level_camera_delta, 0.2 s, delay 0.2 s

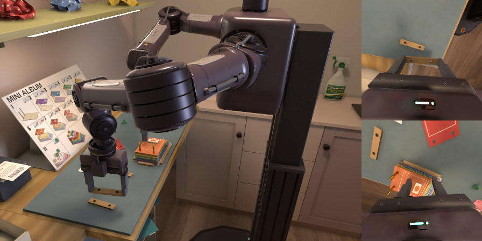R -132 529 915, 0 100 0, -23 0 97, 54. L -192 520 593, -1 100 1, 99 1 -13, 85. Base. Camera 615, 1 46 89, 100 -2 0

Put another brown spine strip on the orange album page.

R449500514501598500500 L534448604499506499488 B500500500
